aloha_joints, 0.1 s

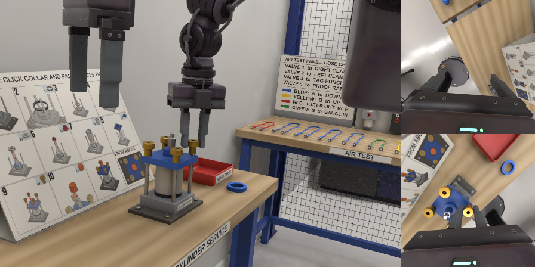R joints 115 22 -128 107 -57 14 -147, 449 -98 146, 0 0 -100, -67 -74 0, 26. L joints 141 60 -127 124 -84 23 27, 392 273 287, 0 0 -100, 86 -50 0, 110. Torso joints 786. Base. Camera 26 678 358, 45 -87 -21, -88 -48 8
[2.454, 1.053, -2.223, 2.168, -1.467, 0.406, 0.469, 1.00, 2.008, 0.383, -2.239, 1.866, -0.989, 0.246, -2.562, 0.24, 0.786, 0.000, 0.000, 0.000]

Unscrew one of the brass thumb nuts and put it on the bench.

[2.454, 1.053, -2.223, 2.168, -1.467, 0.406, 0.470, 1.00, 2.008, 0.382, -2.239, 1.865, -0.990, 0.248, -2.561, 0.33, 0.786, 0.000, 0.000, 0.000]
